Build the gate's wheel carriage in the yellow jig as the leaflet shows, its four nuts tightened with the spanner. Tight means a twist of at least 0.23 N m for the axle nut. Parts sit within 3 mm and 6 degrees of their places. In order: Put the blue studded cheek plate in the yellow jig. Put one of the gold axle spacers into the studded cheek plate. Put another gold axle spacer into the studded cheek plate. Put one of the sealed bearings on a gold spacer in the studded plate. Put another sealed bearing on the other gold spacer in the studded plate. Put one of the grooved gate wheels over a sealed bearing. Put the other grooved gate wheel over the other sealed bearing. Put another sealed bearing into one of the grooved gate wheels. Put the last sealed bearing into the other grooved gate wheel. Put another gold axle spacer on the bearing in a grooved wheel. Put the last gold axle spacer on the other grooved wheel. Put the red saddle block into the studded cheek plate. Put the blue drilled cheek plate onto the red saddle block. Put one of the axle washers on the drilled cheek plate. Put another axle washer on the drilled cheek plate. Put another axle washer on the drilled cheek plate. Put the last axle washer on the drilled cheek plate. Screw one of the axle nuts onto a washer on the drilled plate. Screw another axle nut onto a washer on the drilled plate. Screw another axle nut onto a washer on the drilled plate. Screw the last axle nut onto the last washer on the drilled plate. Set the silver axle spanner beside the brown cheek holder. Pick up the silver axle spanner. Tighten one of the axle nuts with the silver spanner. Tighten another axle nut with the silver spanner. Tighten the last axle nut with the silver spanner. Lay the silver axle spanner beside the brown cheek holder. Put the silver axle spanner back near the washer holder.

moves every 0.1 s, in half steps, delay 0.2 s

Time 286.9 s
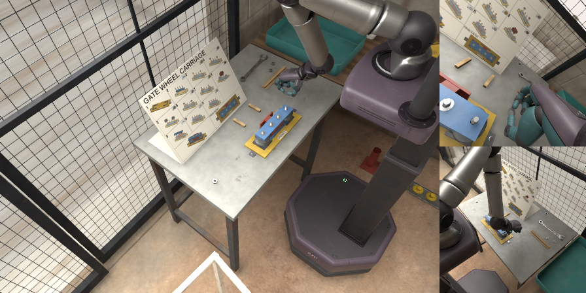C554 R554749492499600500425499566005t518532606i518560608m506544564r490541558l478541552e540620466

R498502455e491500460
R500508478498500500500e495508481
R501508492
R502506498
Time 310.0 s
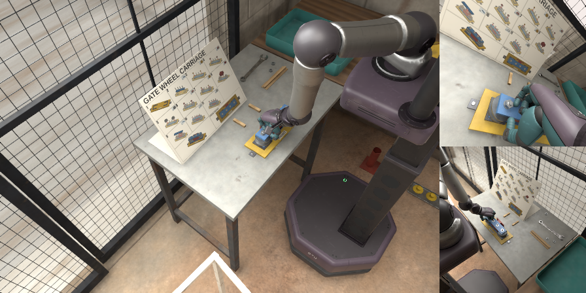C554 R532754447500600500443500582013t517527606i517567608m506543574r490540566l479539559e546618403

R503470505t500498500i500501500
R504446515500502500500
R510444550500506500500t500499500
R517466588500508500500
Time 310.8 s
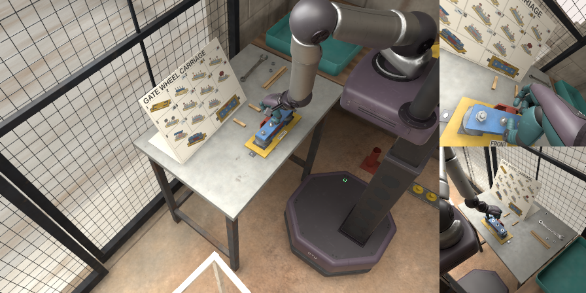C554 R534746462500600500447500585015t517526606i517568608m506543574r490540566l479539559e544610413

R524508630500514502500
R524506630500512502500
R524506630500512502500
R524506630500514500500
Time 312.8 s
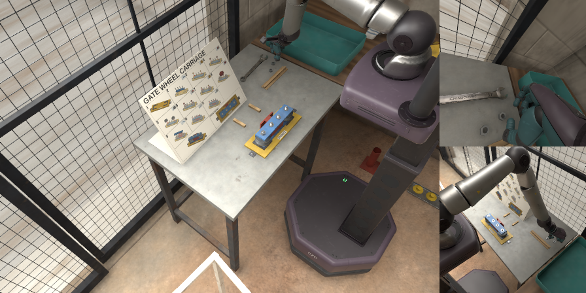C554 R550758563500600499480501598015t517526606i517568608m506543574r490540566l479539559e555628498

hold
hold
R504524499
R504548499500498500500
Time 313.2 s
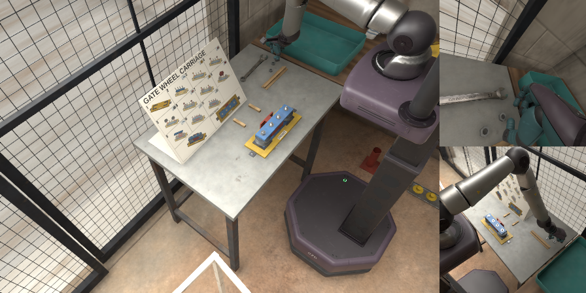C554 R550759564500600500481500598015t517526606i517568608m506543574r490540566l479539559e555629498

R504558499
R502550500500498500500
R502536498
R502526498t500505500i500495500
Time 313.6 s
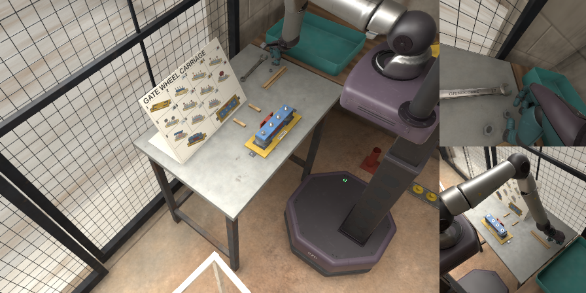C554 R550765564500600500480500598015t517526606i517568608m506543574r490540566l479539559e555634498

R500514498
R500508500i500495500
Ri501495500
Rt500501500i500495500
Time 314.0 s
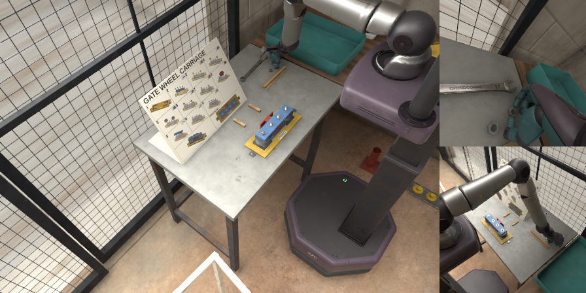C554 R550771564500600500480500598009t517530607i518564608m506543574r490540566l479539559e554640499

Rt500502500i500495500
Rt500499499i500499499
Rt501502498i501498498m500500498r500500498l500500499
Rt501505497i501496497m500500497r500500497l500500497
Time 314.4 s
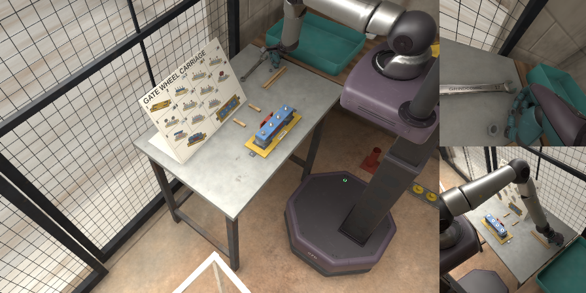C554 R550771564500600500480500598006t517531607i518560608m506543574r490540566l479539559e554640499

R502496498m500500497
R502490498t500505499i501494499m500500497r500500497l501500497
R500480488500498500500i501494498m500500497r500500497
R498466473500494500500t500505498i501493498m500500497l501501498
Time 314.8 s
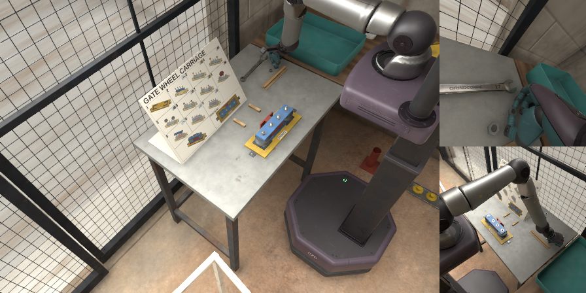C554 R550771564500600500480500598005t518532605i518561607m507543572r490540563l479539557e554640499

R493458446500490500500m500500497r500500497l500500498
R490456417498486500500
R486460392498482500500m500500497r500501497l500500498
R485464376500478500500
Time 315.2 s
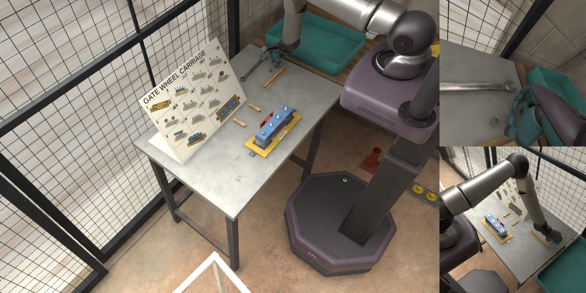C554 R549765558500600500476500597005t518532606i518560608m507543568r490540560l479540554e553635497

R484466369500476500500m500500497r500501498l500501498
R484466367500476500500
R482468367500476500500
R483468365500476500500i501493496m500501499r500501499l500501499e466466413
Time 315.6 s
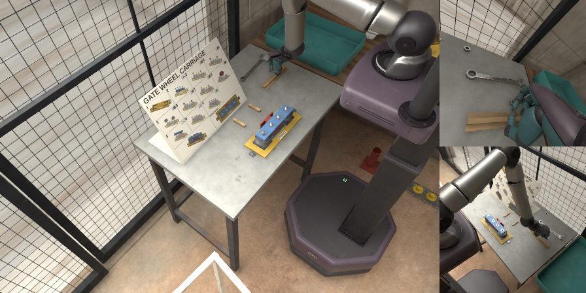C554 R547760540500600500465500594005t518532606i518560608m507543565r490541558l479540552e548626488

R485468365498476500500e470468412
R485468365498478500500
R484468367498478500500m500501499r499501499
R484468367500476500500
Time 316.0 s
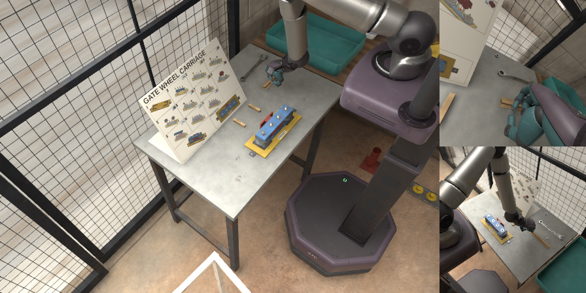C554 R543754514500600500451500587005t518532606i518560608m507544563r490542556l478541551e542619473

R484468367500476500500
R484468367500476500500
R484468367498476500500
R484468367498476500500
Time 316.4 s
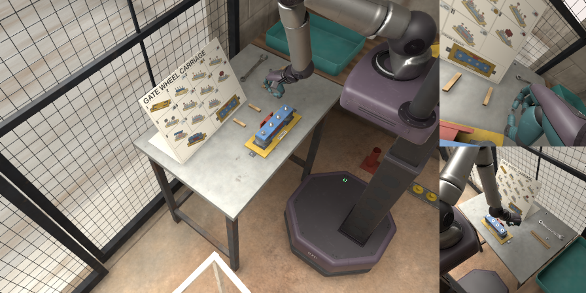C554 R540748491501600501439500579005t518532606i518560608m507545562r490542556l478542551e539614456

R487476374500478500500
R489490387500480502500
R491508411500484502500
R494520440498488500500
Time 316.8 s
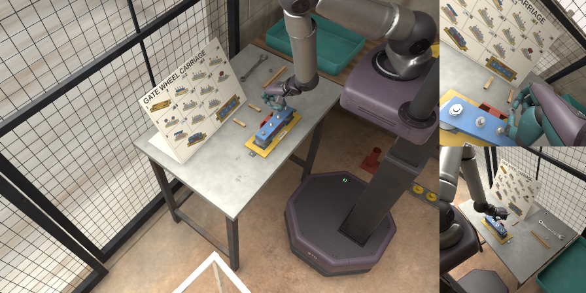C554 R537743468501600500429500570005t518532606i518560608m507545562r490543556l478542551e541608438

R498520465
hold
R501504494
hold
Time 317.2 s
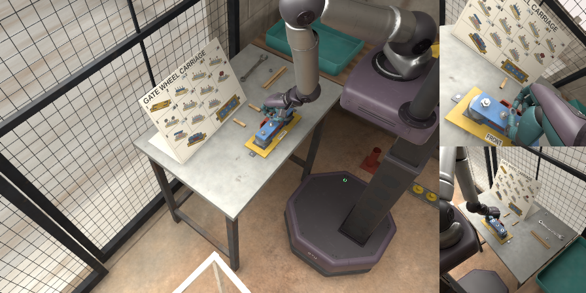C554 R536746458501600500424501565005t518532606i518560608m507545562r490543556l478542551e541610429

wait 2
R504512503502500502500e493518491
R504522503e490532490
R504526503
R502520502
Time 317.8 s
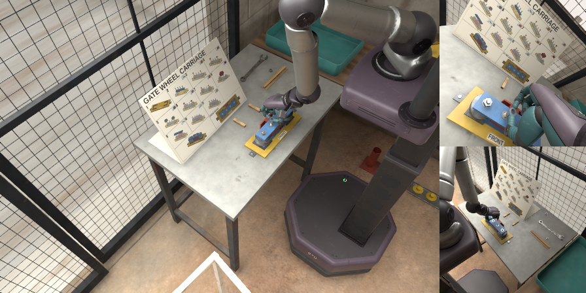C554 R536747458500600500424500565005t518532606i518560608m507545562r490542556l478542551e540611428

R502516500
R502514500
hold
Rt500503498i501494497
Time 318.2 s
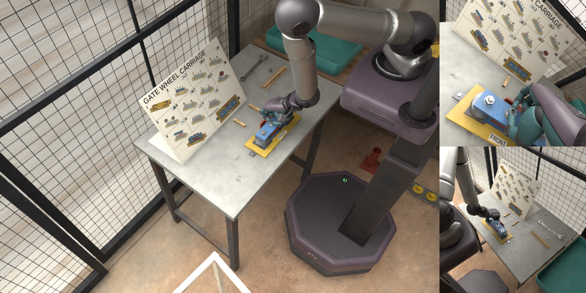C554 R536751458500600500424500565005t518532606i518560608m507545562r490542556l478542551e538616427

Rt500501499i500498499
R498500498t500499500i500501500
R483502495t500496501i500503500
R469504489t500494500i500505500
R486504477t500494501i499506500m500499505r500500503l500499504
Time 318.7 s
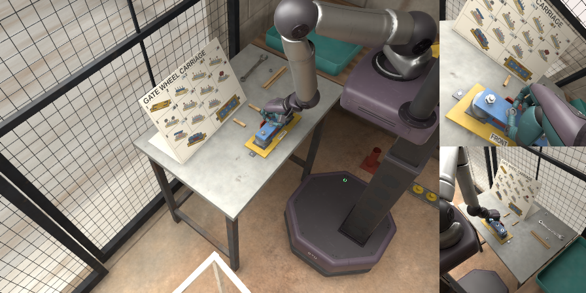C554 R536752458500600501424499565006t518532606i518561608m507545562r490542556l478542551e538617427

R515502474t499497499i499504500m500498507r500499503l500499503
R543500497t499500499m500499508r500498507l501498506
R552498529t500502499m500500506r500499504l500500503
R526498551m500500505r500500504l500501503
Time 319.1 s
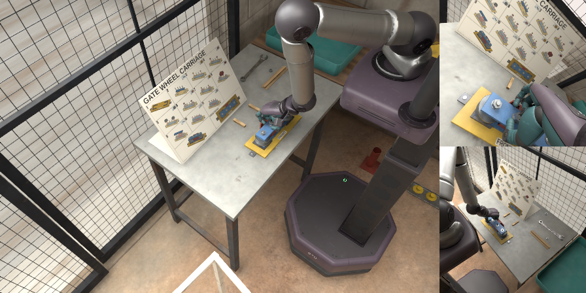C554 R533753455500600500424500565015t517525607i517567608m507544567r490542558l478541553e539617424

R498500548r500500502l500500502
R464500510500504500500r500500502
R454498472500506500500i500499500r500500502e511484457
R478498450l501500501e514492440
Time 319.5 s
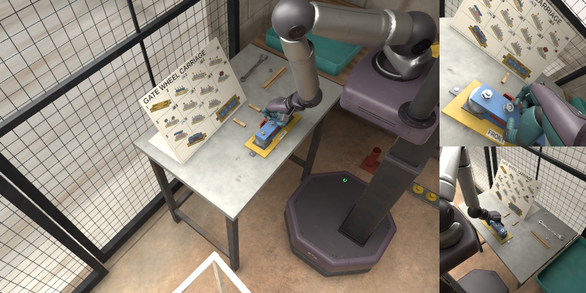C554 R538753461500600500424500565014t517527606i517567608m507543574r490541563l478541557e537619430

R506498452l501500501
R538500490r500499501
R552498529l500499501
R528498549
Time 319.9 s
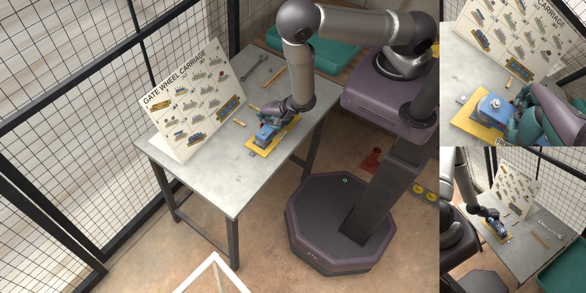C554 R533753455500600500426500567013t517527606i517567608m507543574r490541565l478540559e539617423

R498500546
R462500510500502502500
R452498473500504500500l501500500
R478498452500504500500
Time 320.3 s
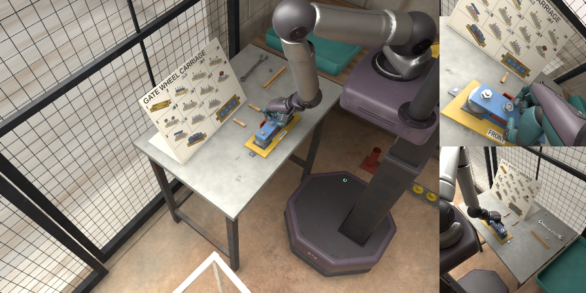C554 R538753461500600500426500567013t517527606i517567608m507543574r490540566l478539560e537619429

R504498452
R539500488
R552498525e491516517
R528498549
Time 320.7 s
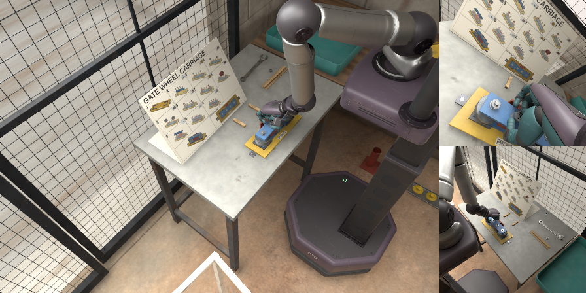C554 R533753455500600500427500569013t517527606i517567608m507543574r490540566l479539560e539617423

R500500549500502500500
R465500512500504500500
R454498474500506500500
R476498449
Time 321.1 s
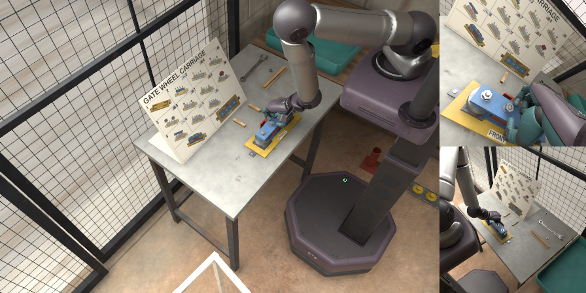C554 R538753460500600500428500569013t517527606i517567608m507543574r490540566l479539560e537619427

R503498450
R537500488
R552498527
R530498550
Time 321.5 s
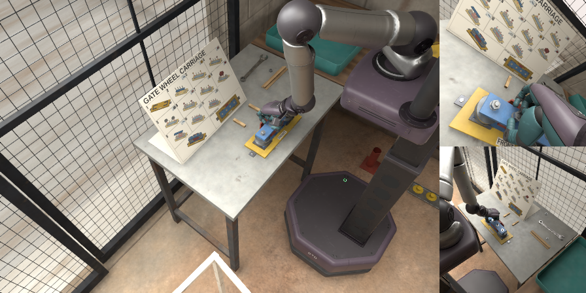C554 R533753455500600500429500571013t517527606i517567608m507543574r490540566l479539560e539617421

R502500549
R465500512500502500500
R451500475500506500500e514488456
R474498451e517492438
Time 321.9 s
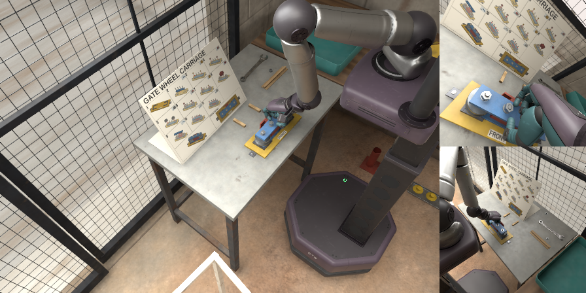C554 R538753460500600500429500571013t517527606i517567608m507543574r490540566l479539560e537619427

R501498449
R537498486
R554498526
R532498550
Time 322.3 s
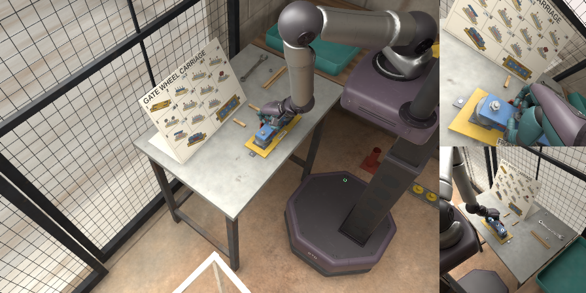C554 R533753456500600500431500572013t517527607i517567608m507543574r490540566l479539560e540617420

R502500549
R465500514500502502500
R451500475500504500500
R474498451500504500500
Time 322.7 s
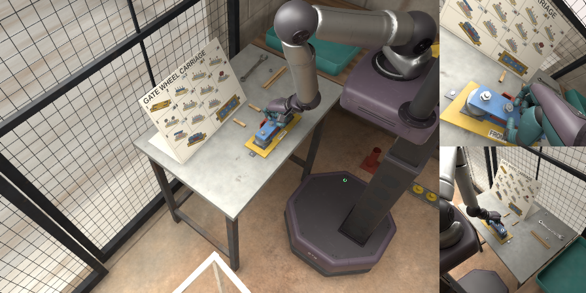C554 R538753460500600500431500573013t517527606i517567608m507543574r490540566l479539560e538619425

R501498449
R535498486t503501500
R555498524t501500500
R532498548e488512534
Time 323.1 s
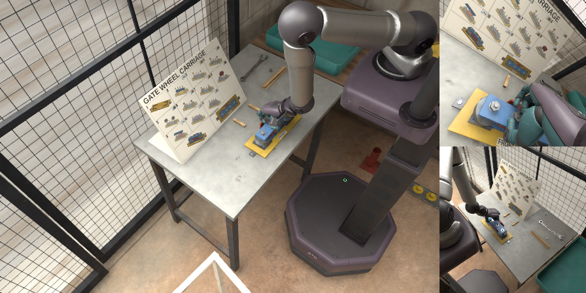C554 R533753455500600500433500574013t517527606i517567608m507543574r490540566l479539560e540617420

R504500547t499500500e493506529
R465500514500504500500e503492496
R449500477500506500500
R474498453
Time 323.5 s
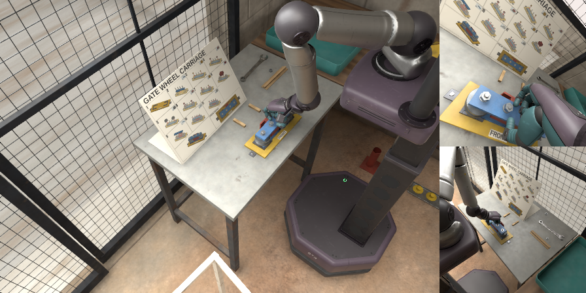C554 R538753460500600500433500574013t518527606i517567608m507543574r490540566l479539560e538619424

R500498451t504501500
R537500484t503502499
R555498522t501501500
R535498547
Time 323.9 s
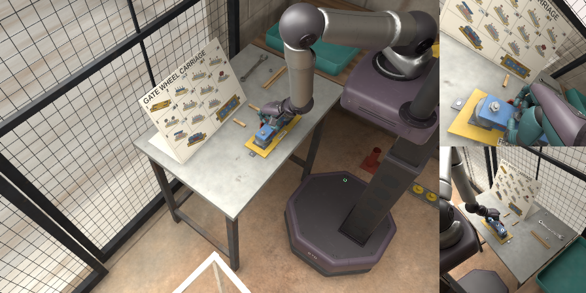C554 R533753456500600500435500576014t516526607i517567608m507543574r490540566l479539560e540617418

R506500550
R465500516500502502500
R449500479500506500500
R471498454
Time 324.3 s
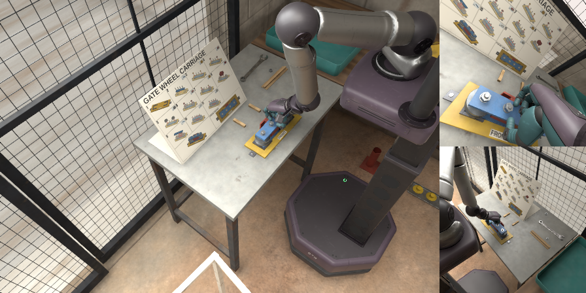C554 R538753460500600500435500576013t518527607i517567608m507543574r490540566l479539560e538619423

R498498451t503501499
R537500484t502502499e504506476
R555500520
R535498545
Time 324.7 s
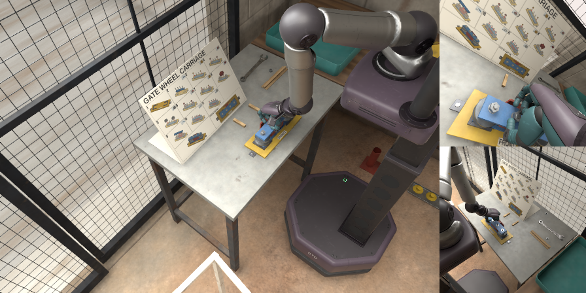C554 R533753455500600500437500577013t517527607i517567608m507543574r490540566l479539560e540617417

R510500550500500500500
R490498535
R491498519
hold
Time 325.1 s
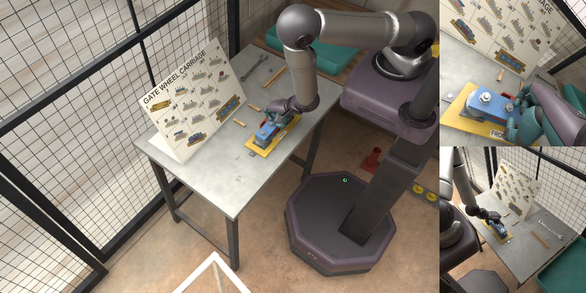C554 R538753460500600500437500577012t518528606i517567608m507543574r490540566l479539560e539619421

hold
hold
R479500482500504500500
R460500463500506500500
